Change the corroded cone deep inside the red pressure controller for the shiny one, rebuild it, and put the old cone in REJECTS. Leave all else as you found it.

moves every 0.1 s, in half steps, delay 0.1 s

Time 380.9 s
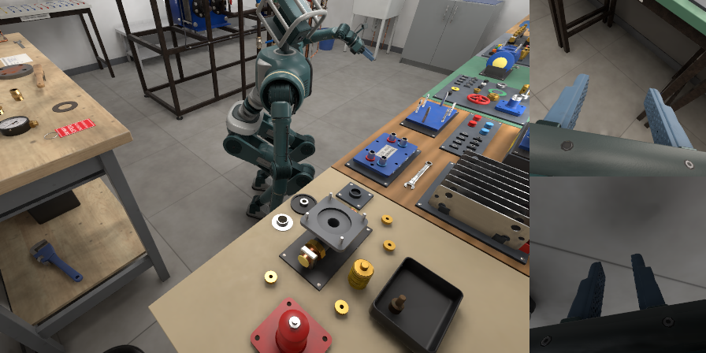C542 R501821469473596506482501402029e519694471 L650627632582555485482500402060e554622691

Re507504494
L500500500
hold
R500500500
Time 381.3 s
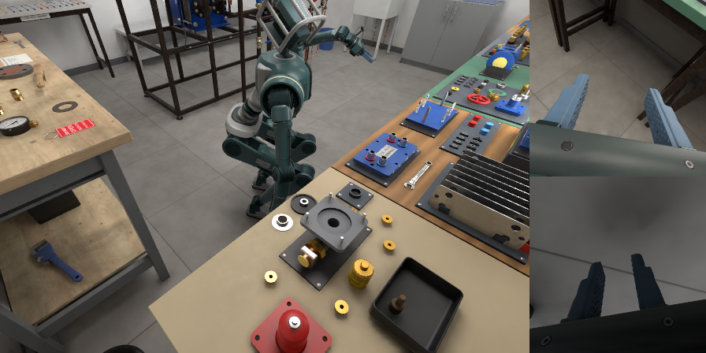C542 R501823469473596505482500402029e522696469 L650629632582555485482500402060e555625691

hold
B502500500
B511500500
B525501501
B539503501
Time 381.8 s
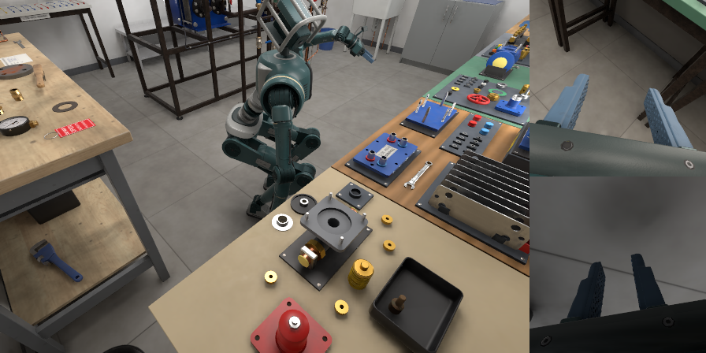C542 R502823469474596505482501402029e523696468 L651629632582555485482500402060e556625690

B551504501
B559504501
B564503502
B564504502
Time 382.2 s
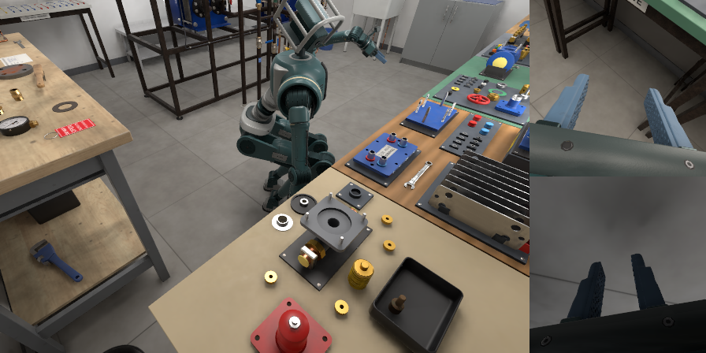C542 R522823466473596505482501402029e543696466 L671629630582555485482500402060e575625688

B562504502
B556504502
B548503501
B536502501
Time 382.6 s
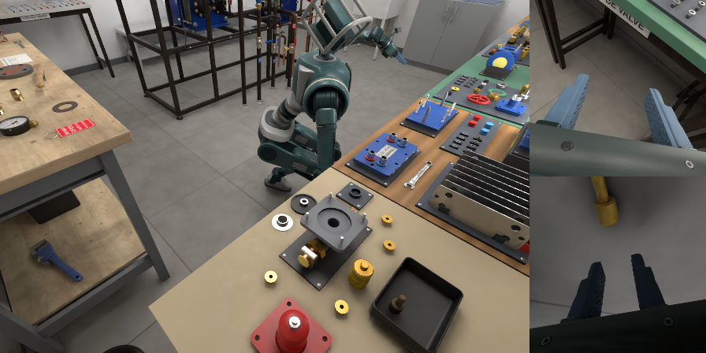C542 R548823463473596505483501402029e569696463 L696630628582555485482500402060e600625685

B522501501
hold
hold
hold
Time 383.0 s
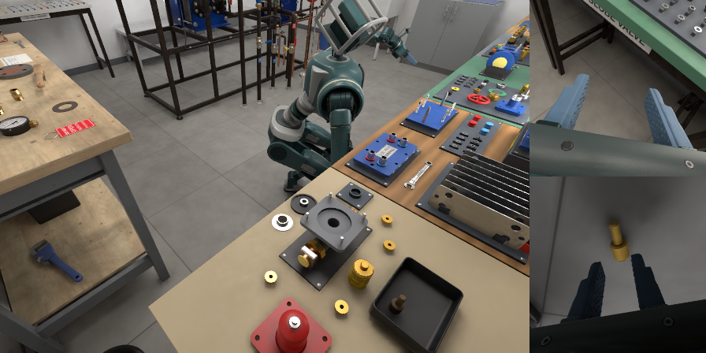C542 R559823462473596505483501401029e581696462 L707630627582555486483500402060e611625684

hold
hold
hold
R505500498500500504500
R510498496501500509500
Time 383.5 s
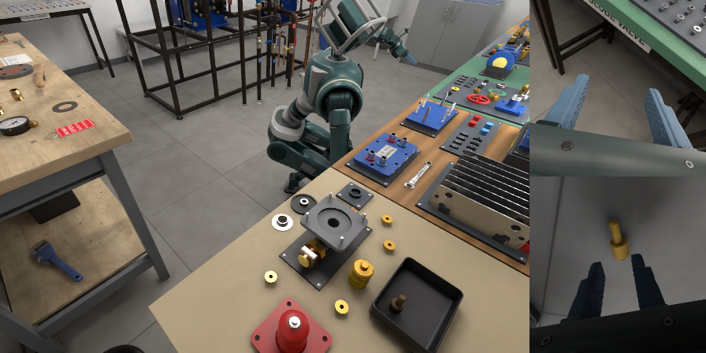C542 R559823462473596505483501401029e580696462 L706630627582555486483500402060e610625684

R515498495500502511500
R515498495501502509500
R508500497
hold
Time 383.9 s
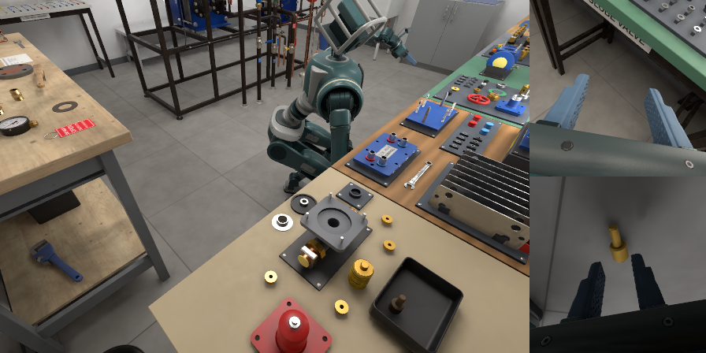C542 R562823461467594506482500402029e581696463 L706630627582555486483500402060e610625684

hold
hold
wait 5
R499504502e502504501 L500504500
R499518502e502518501 L500518500e500518500
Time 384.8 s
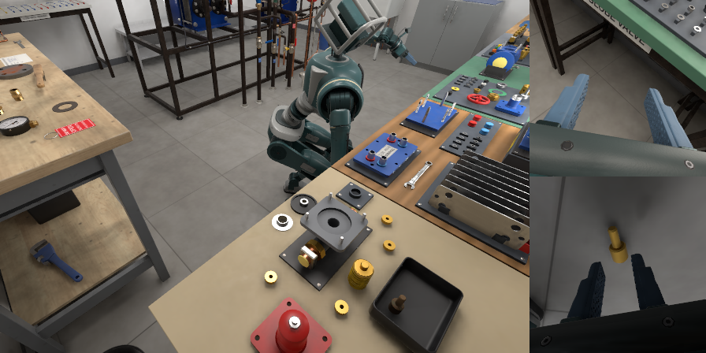C542 R562823461467594506482500402029e581696464 L706630627582555486483500402060e610625684

R500534500e499536502 L500536500e500534500
R498548499e490550513 L500548500e498544499
R500552500e486556525 L500550500e497546501
R500550500e491552522 L500546500e498544499
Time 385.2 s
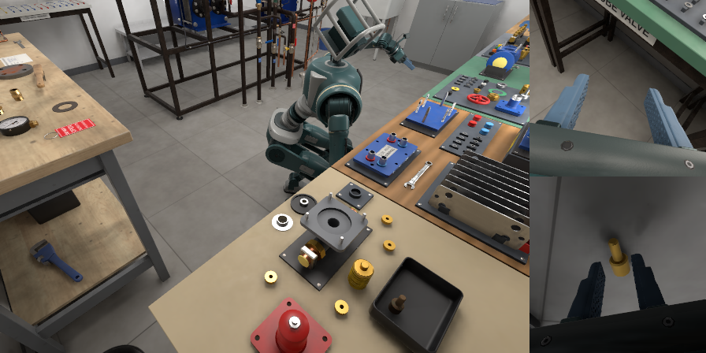C542 R562831461467594506482500402029e580703465 L706638627582555486483500402060e610631684

R501538498e507538488 L500536500e502540501
R500522500e517518468 L500520500e504530500
Re511504477
hold
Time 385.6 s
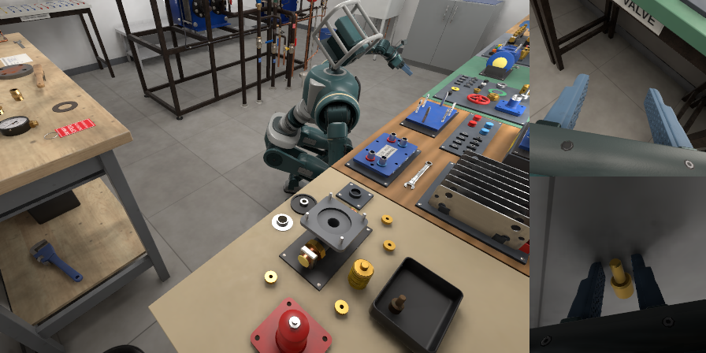C542 R562837461467594506482500402029e581711464 L706644627582555486483500402060e610639684

hold
hold
R499502502 L500502500
R499506502
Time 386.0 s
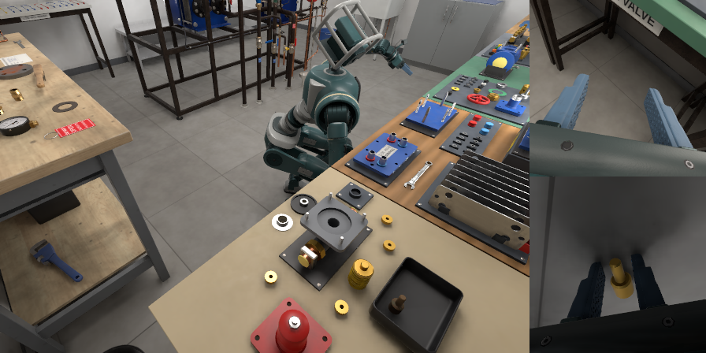C542 R562837461467594506482500402029e581711463 L706644627582555486483500402060e610639684

R502508501
R502506501
hold
hold
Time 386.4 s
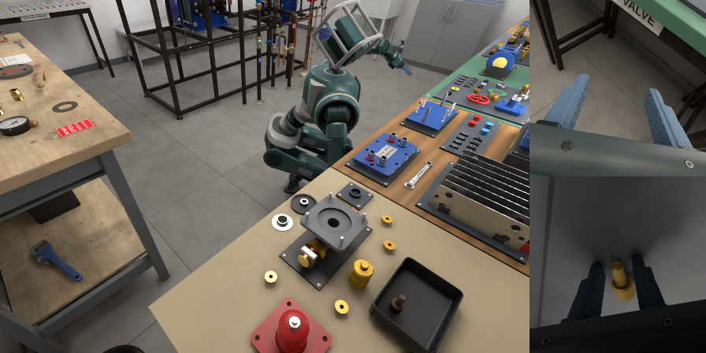C542 R562838461467594506482500402029e580712466 L706644627582555486483500402060e610639684

R499502502500498500471
hold
R501502503500500500500
R499502502
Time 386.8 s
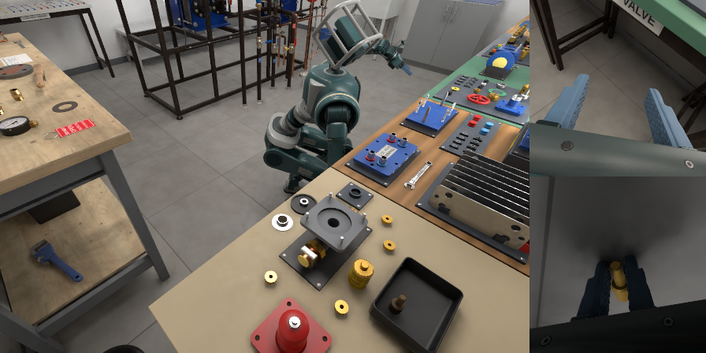C542 R562838461466594506483500402013e580712466 L706644627582555486483500402060e610639684

hold
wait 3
R499498504e497498507 L500494500
R499486504e496486509 L500482500e500482500
R499466502e499466502 L500466500e500466500
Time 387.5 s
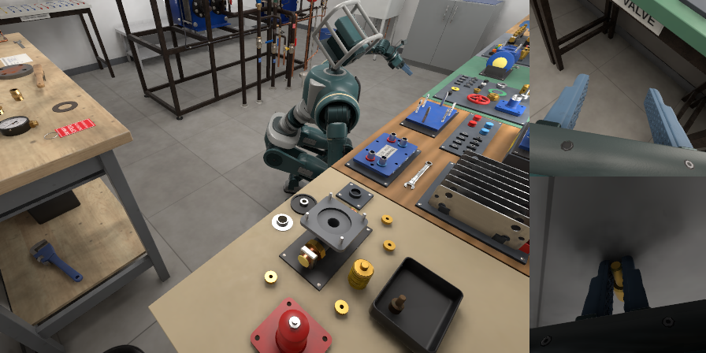C542 R562838461467594506482500402011e580712467 L706644627582555486483500402060e610639684

R501450498e507448483 L500454500e502454501
R503442499e517440468 L500444500e503452499
R500446500e514446475 L500450500e503454499
R500454500e506454491 L500456500e500456500
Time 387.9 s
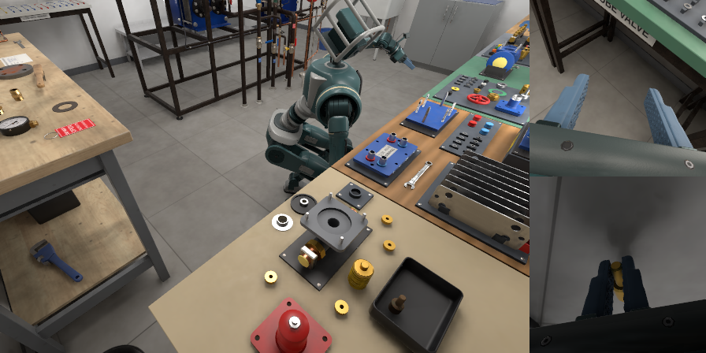C542 R562829461467594506482500402011e581702464 L706634627582555485483500402060e610631684

R500462500e494464510 L500466500e497460501
R500474500e482478536 L500476500e496466500
hold
hold
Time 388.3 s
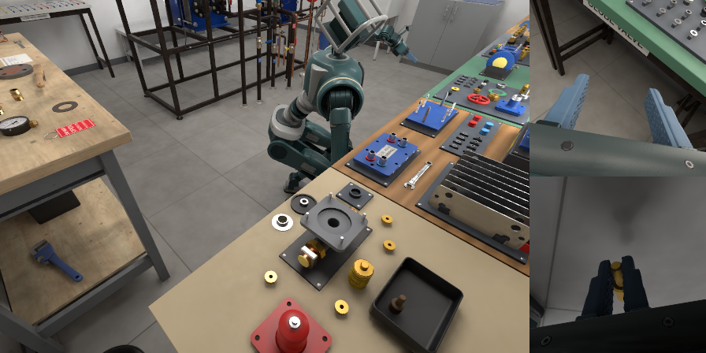C542 R562821461467594506482500402011e580695466 L706626627582555486483500402060e610622684

hold
hold
hold
B496499499
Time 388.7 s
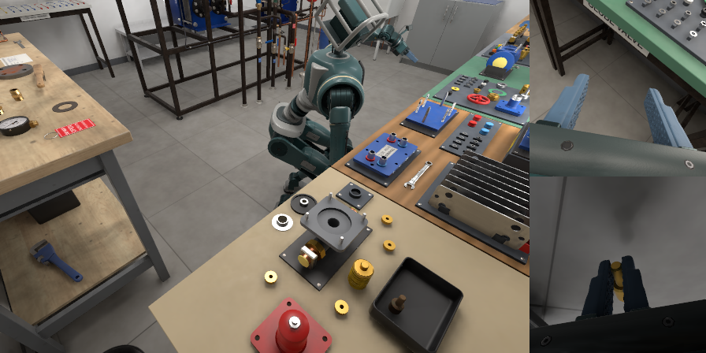C542 R562821461467594506482500402011e580695467 L706626627582555486483500402060e610622684

B486496497
B472493493
B458489489
B448486486
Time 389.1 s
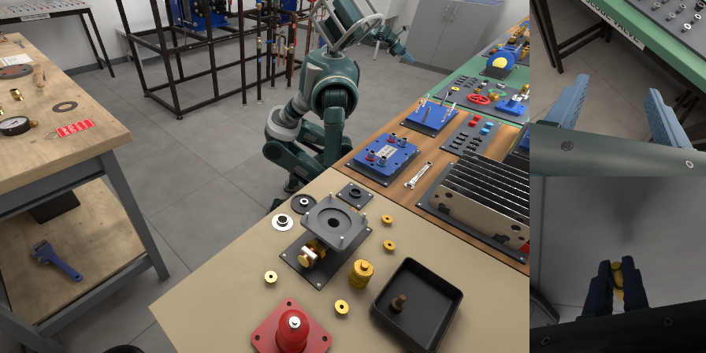C542 R553821461466594506481500402011e573695467 L700626625582555484481500402060e606622683

B443485484
B444485485
B450487487
B461490490
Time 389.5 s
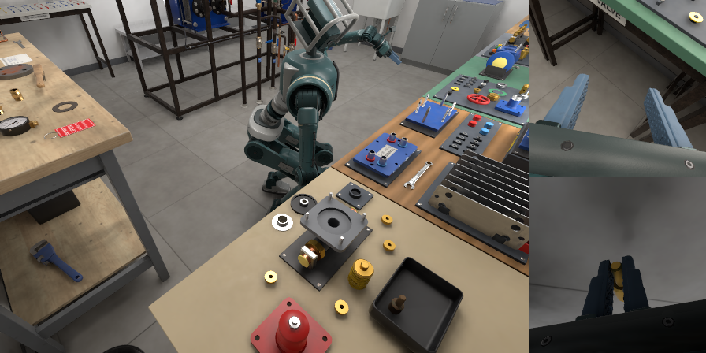C542 R525821460467594508477500403011e546695465 L679626617581555481477500403060e588622680

B476494493
hold
B499497499
B500495499
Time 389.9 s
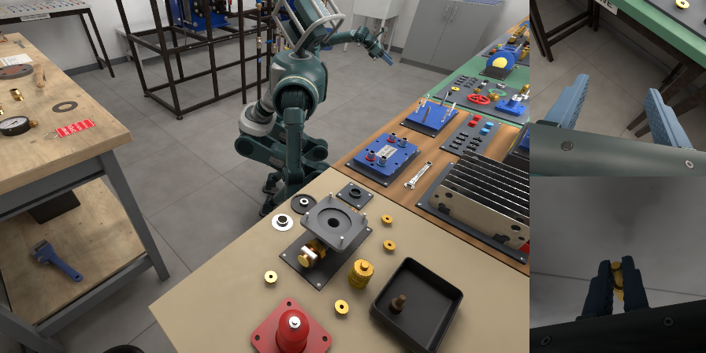C542 R514821460467594508475500403011e533695464 L671626614581555480476500403060e579622678

B497491497
B495487496
B493482494
B491479494
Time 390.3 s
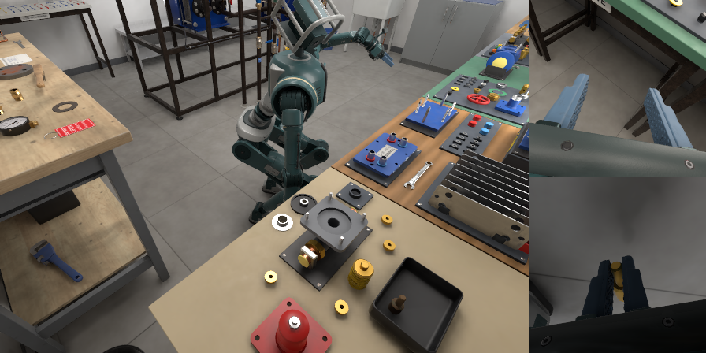C542 R511821456467594509474500403011e530695461 L669626610581555479475500403060e578622675

B490477493
B489474492
B488471490
B488468490
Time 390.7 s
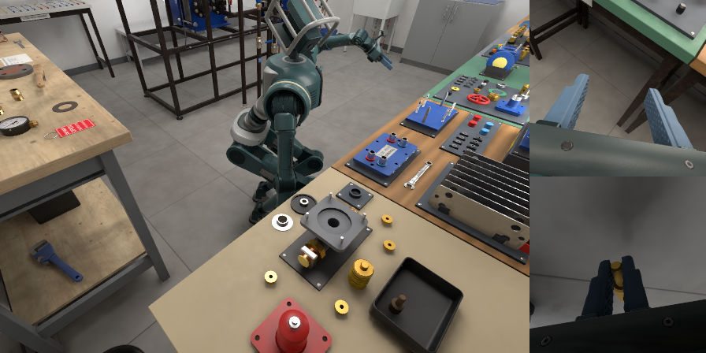C542 R502821448467594509472500404011e522695453 L664626598580555477472500404060e574622666

B487466489
B486464489
B485463488
B485462488
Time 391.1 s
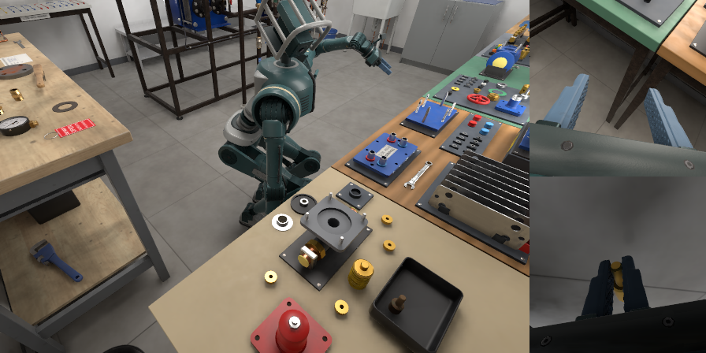C542 R488821435468594511469500405011e507695438 L655626579580555474469500405060e568622649

B484461488
B484460488
B483459487
B484460487
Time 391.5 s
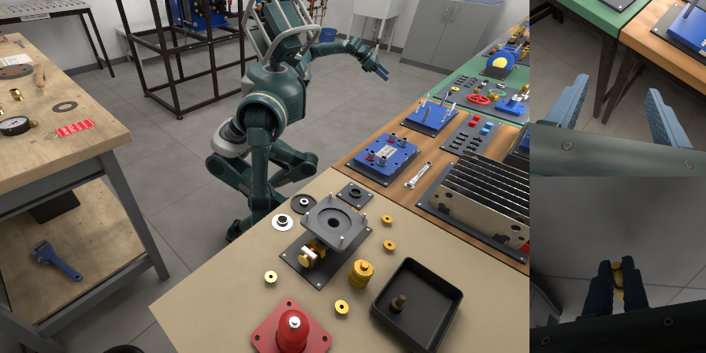C542 R476821424468594512466500406011e496695428 L646626562579555472466500406060e562622637

B484460487
B485461488
B485462488
B485464488
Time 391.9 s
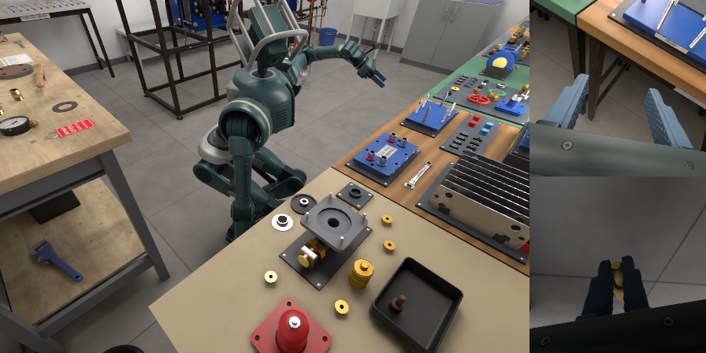C542 R459821410469594513462500408011e477695412 L635626541577555469462500407060e553622618

B486465489
B487467490
B488470491
B489473491
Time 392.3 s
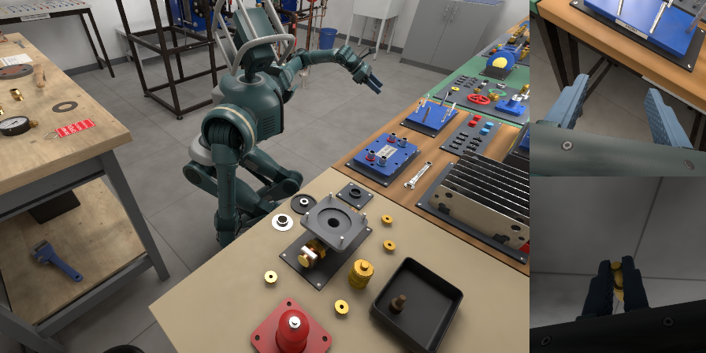C542 R447821401469594514459500409011e467695404 L627626528577555466460500408060e548622608

B491476492
B492479493
B493481494
B494485495
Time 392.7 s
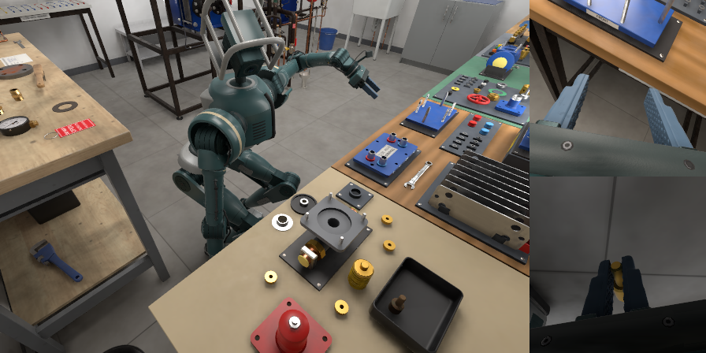C542 R437821395469594514457500410011e457695396 L620626517576555465458500409060e543622598

B495489497
B497493498
B498496499
hold
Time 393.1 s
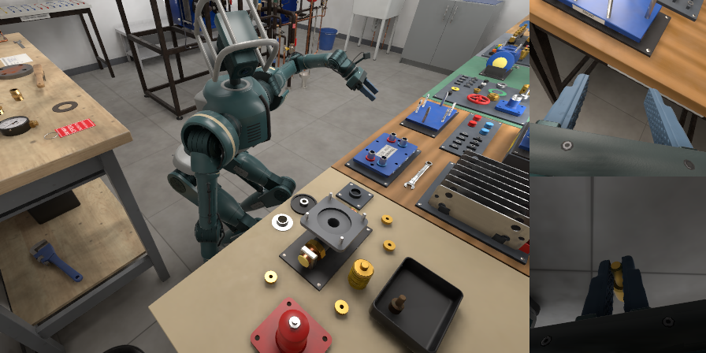C542 R433821392469594515456500410011e452695393 L617626513576555464457500410060e540622594

hold
hold
R500498500
R500492500e501492498 L500494500e500494500
R501482498e500482500 L500482500e500482500
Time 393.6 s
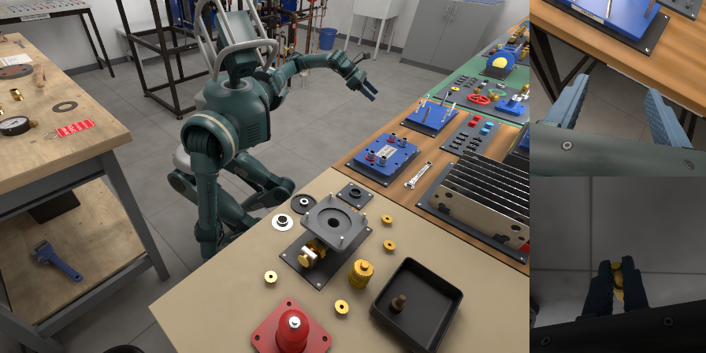C542 R433821392469594515456500410011e452694392 L617626512575555464457500410060e540622593

R500470500e499470502 L500468500e500470500
R498460499e500458494 L500460500e500460500
R498448499e506448474 L500450500e503456499
R500446500e507444471 L500450500e503454499
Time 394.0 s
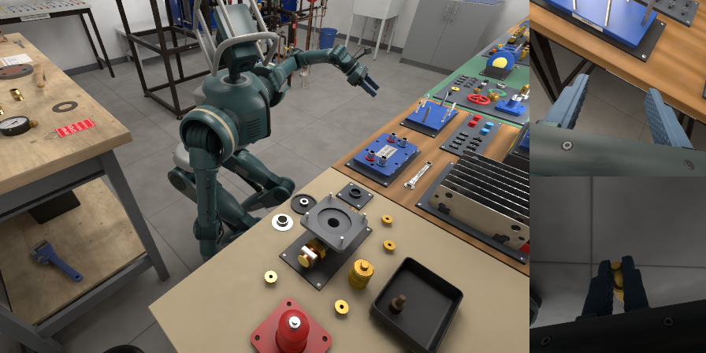C542 R433815392469594515456500410011e452689392 L617620512576555464457500410060e540616593

R500448500e506448479 L500448500e503454499
R499454502e503454493 L500458500e500458500
R500458500e500458504 L500460500e500458500
R502460501e500460506 L500460500e500458500
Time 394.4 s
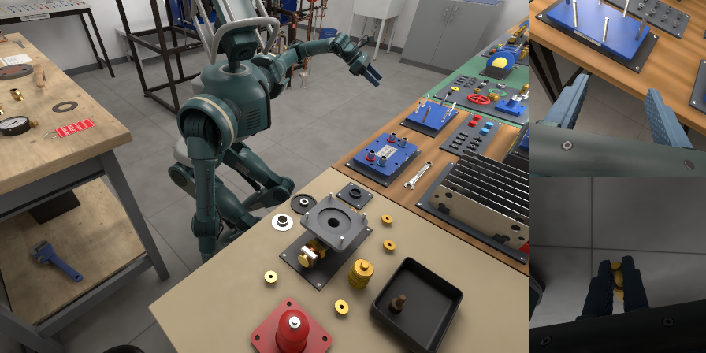C542 R433804391469594514457500410011e453678387 L617610512575555464457500410060e540607593

R502456501e501456498 L500458500e500456500
R500454500e502454494 L500456500e500456500
R498454499e501454496 L500454500e500456500
R500456500e501456498 L500454500e500456500
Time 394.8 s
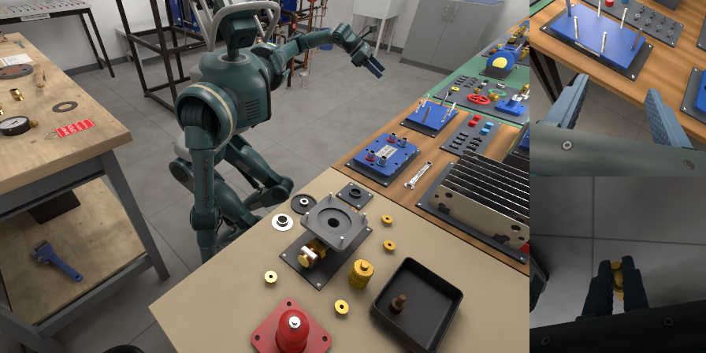C542 R433796391469594514457500410011e453669387 L617601512575555464457500410060e540598593

R500460500e498460506 L500460500e500458500
R500458500e499458502 L500462500e500460500
R499456502e501456498 L502456501e500458500
R501458498e499458502 L500458500e500458500
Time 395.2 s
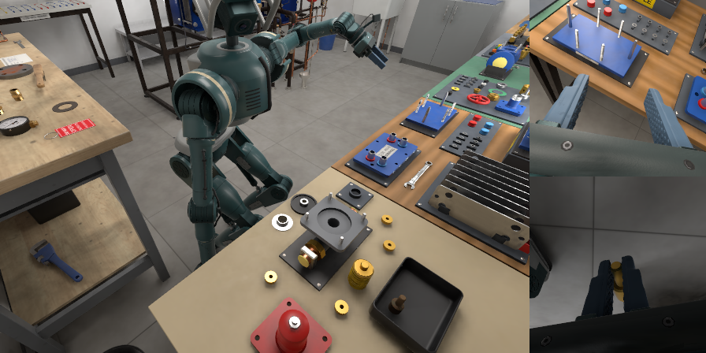C542 R433787392469594515456500410011e453660388 L617592512575555464457500410060e540589593

R502458501e499458502 L500460500e500458500
R499458502e500458500 L500456500e500458500
R500462500e497462507 L500462500e497458501
R500470500e491472533 L500472500e495462502
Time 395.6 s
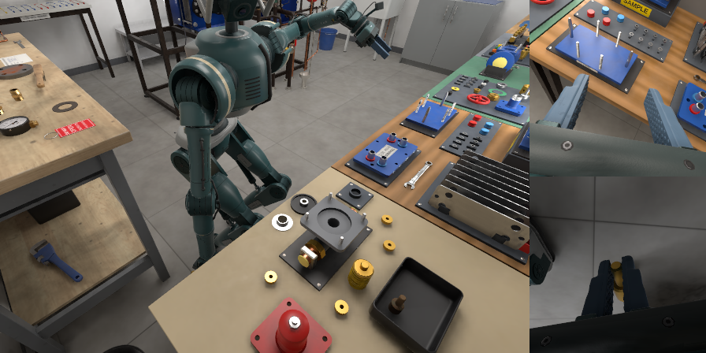C542 R433778392469594514457500410011e453651388 L617583512575555464457500410060e540580593

R500482500e492486536 L499486502e495476502
Re497496518 L500492500
hold
hold
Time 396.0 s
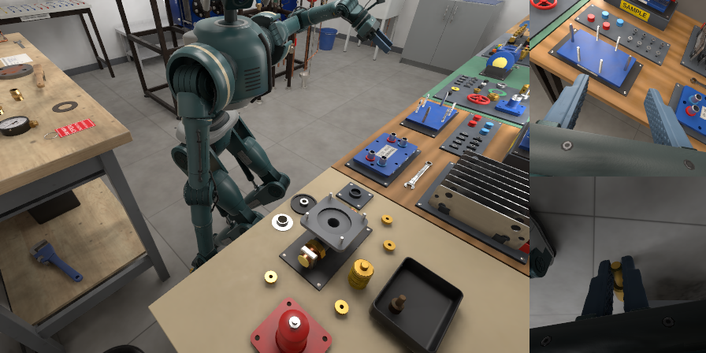C542 R433773392469594515456500410011e452647393 L617579513575555464457500410060e539575593

hold
hold
R479488505507496505500
R454472512514490508500
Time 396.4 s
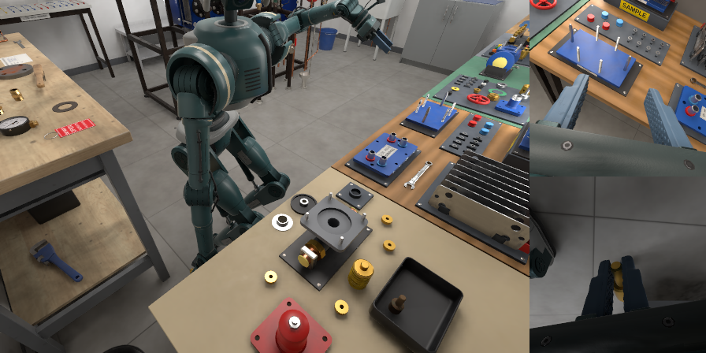C542 R433774392469594515457500410011e452647393 L617579512575555464457500410060e540575593

R429448517522484509500
R419426524530484512500
R426406524532486511500
R439394523531490508500
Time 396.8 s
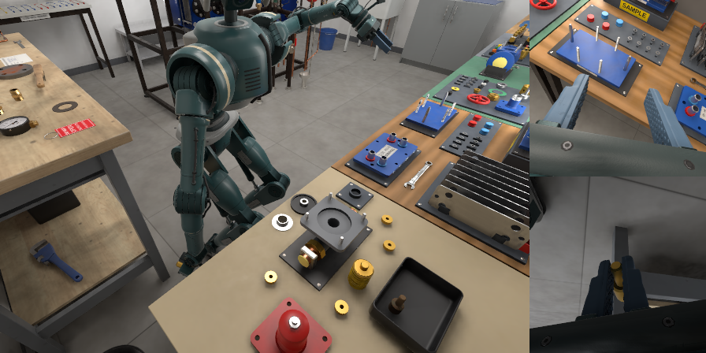C542 R418762396460588527466513407011e449641379 L617579512575555464457500410060e540575593

R458384518527496507500
R478380513526502506500e465410419
R498376506522508504500e453400430
R513380499518512503500e452398442
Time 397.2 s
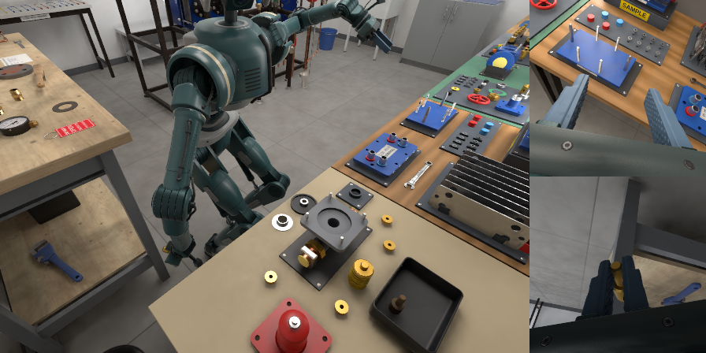C542 R410738398456580541467529410011e444624361 L617579512575555464457500410060e540575593

R526380495516516502500
R535384494516518502500
R541384495516520502500
R546386497515522500500
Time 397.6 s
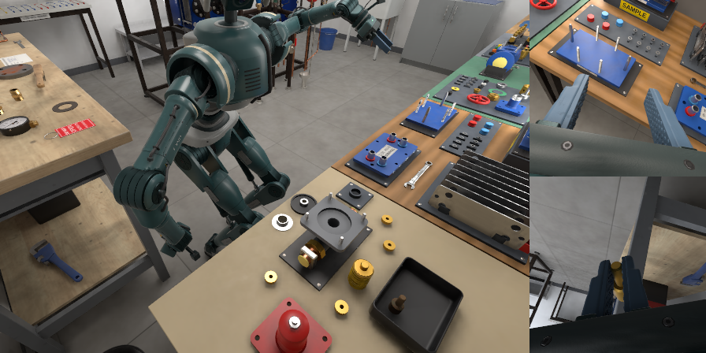C542 R416713398461574555457538418011e435602351 L617579512575555464457500410060e540575593

R552388499517522496500
R556388501517520494500
R559392502518520492500
R561392503519520490500
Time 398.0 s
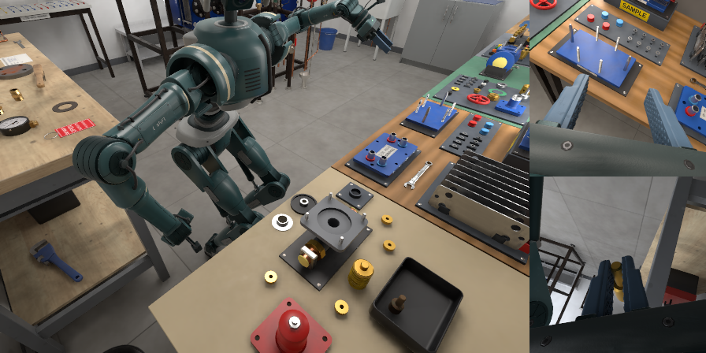C542 R426690398472568567447548430011e424582350 L617579512575555464457500410060e540575593

R562392505520520487500
R564392508519520484500e453438533
R565390509521518480500e453444537
R565392509521516478500e457454539
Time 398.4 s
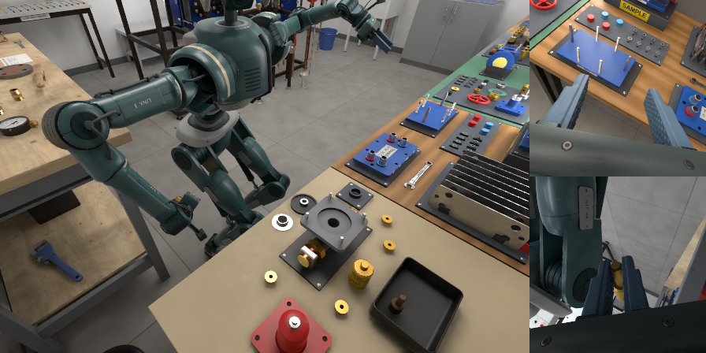C542 R439667399489561579444562444011e414567355 L617579512575555464457500410060e540575593

R565390509521516474500
R565388511520516471500
R563386510519516469500
R562388507520514467500
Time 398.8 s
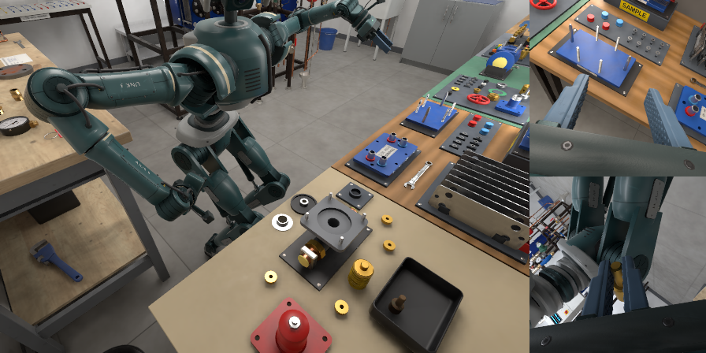C542 R452644401508549587453578460011e405557364 L617579512575555464457500410060e540575593

R560386507519514462500e459484550
R556384505517514457500
R552382504515514452500
R549378500514512448500
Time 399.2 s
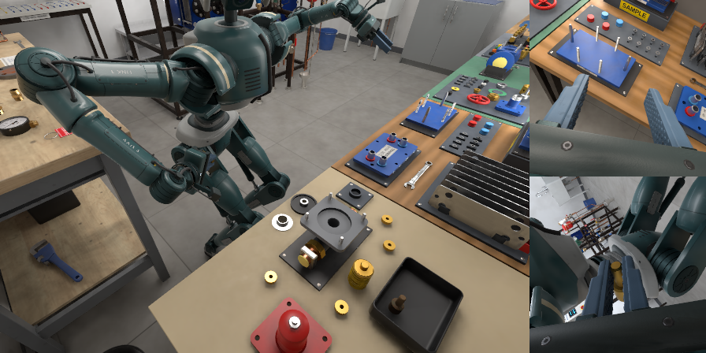C542 R463620403529534590474593474011e397552375 L617579512575555464457500410060e540575593

R543376495513512441500
R537374489511512435500e463528550
R528376479505512427500e463546545
R520378467500514418500
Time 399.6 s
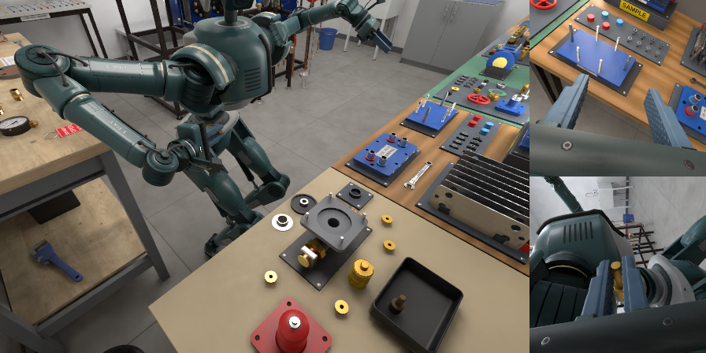C542 R471594402545511588514597481011e389554386 L617579512575555464457500410060e540575593

R512398449492514413500
R510426431481514413500
R522468412470512424500 L500500500
R539504401463512440500
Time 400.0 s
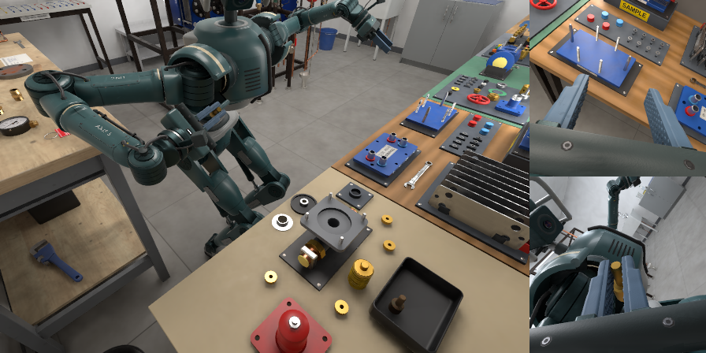C542 R474576391553488584565570469011e385568389 L617579512575555464457500410060e540575593

R559528401462512459500
R570538405464512473500
R580540413462510483500
R585540415461510489500
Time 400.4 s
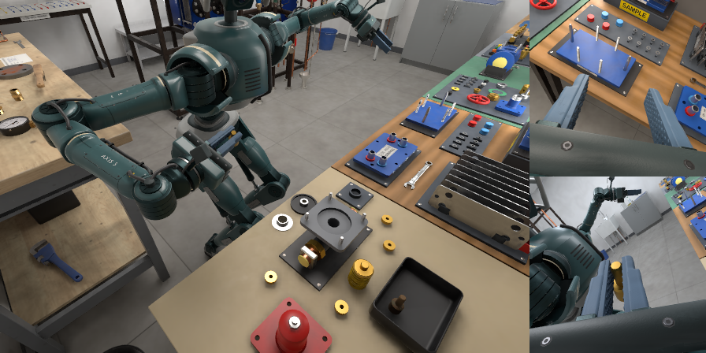C542 R486581371556495583578538450011e394577373 L617579512575555464457500410060e540575593

R591534418461512495500
R593528417458514496500
R595520419458514498500
R592512420457512500500
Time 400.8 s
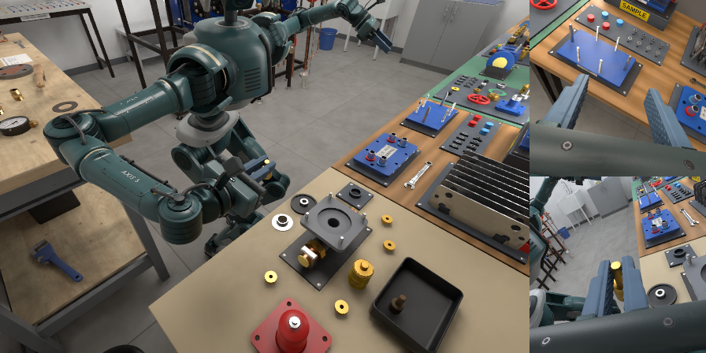C542 R504588354563515577575517436011e408576359 L617579512575555464457500410060e540575593

R577504431463512500500
R555498449472510500500
R529498471483506500500
R511500489
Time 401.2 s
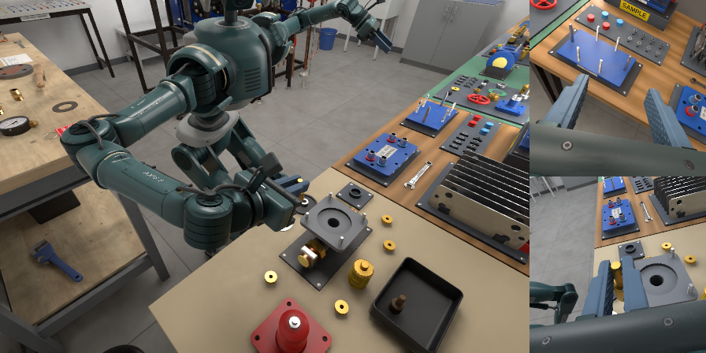C542 R518588342568532567570501429011e421575351 L617579512575555464457500410060e540575593

hold
hold
R517510505
R537518510
R552526514
